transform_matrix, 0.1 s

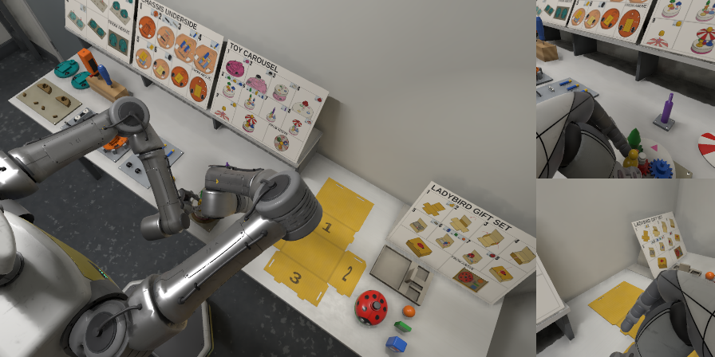R 606 -199 1045, 54 24 -81, 43 -90 3, 15, tips 15 29 134, 16 73 136, 7 47 80, -11 44 71. L 487 4 902, 50 -35 -79, -56 -83 0, 5, tips 16 -36 134, 17 -66 135, 7 -48 70, -11 -46 62. Base. Camera 201 -449 2015, 41 24 -88, 57 -82 4
right matrix: 0.722 0.435 0.538 0.606 0.366 -0.900 0.236 -0.199 0.587 0.026 -0.809 1.045; gripper: 0.015; thumb: 0.015 0.029 0.134; index: 0.016 0.073 0.136; middle: 0.007 0.047 0.080; ring: -0.011 0.044 0.071
left matrix: 0.654 -0.563 0.505 0.487 -0.444 -0.827 -0.346 0.004 0.612 0.003 -0.791 0.902; gripper: 0.005; thumb: 0.016 -0.036 0.134; index: 0.017 -0.066 0.135; middle: 0.007 -0.048 0.070; ring: -0.011 -0.046 0.062
base: 0.000 0.000 0.000

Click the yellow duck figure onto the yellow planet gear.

right matrix: 0.722 0.435 0.538 0.606 0.367 -0.900 0.235 -0.199 0.587 0.027 -0.809 1.045; gripper: 0.014; thumb: 0.015 0.028 0.134; index: 0.016 0.072 0.136
left matrix: 0.655 -0.563 0.505 0.490 -0.444 -0.826 -0.346 0.005 0.612 0.003 -0.791 0.898; gripper: 0.000; thumb: 0.017 -0.042 0.133; index: 0.018 -0.060 0.133; ring: -0.011 -0.046 0.061
